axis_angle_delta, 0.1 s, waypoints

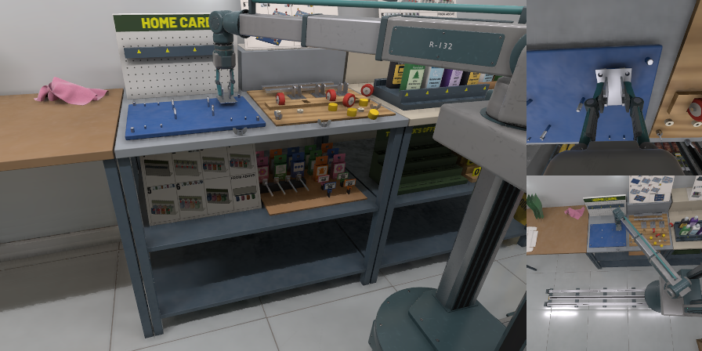R 556 -715 859, 0 0 -100, -100 -4 0, 28. Base. Camera 744 518 1202, -23 -84 -49, -97 25 1

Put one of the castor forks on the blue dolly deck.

position: 0.0 0.0 -0.4; gripper: 0.0
